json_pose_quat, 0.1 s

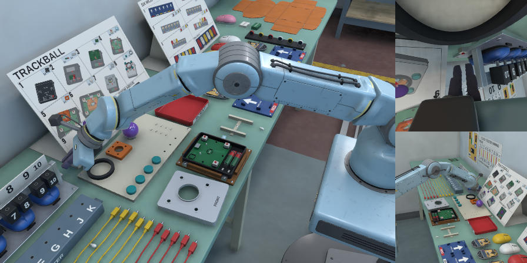R 805 350 50, 55 50 -67, -67 74 0, 8. Camera 218 754 680, 34 -68 -65, -90 -44 0
{"arm": {"position": [0.805, 0.350, 0.050], "rotation": [0.379, -0.331, 0.852, 0.145], "gripper": 0.008}}

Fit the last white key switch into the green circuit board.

{"arm": {"position": [0.805, 0.350, 0.048], "rotation": [0.380, -0.331, 0.851, 0.145], "gripper": 0.009}}
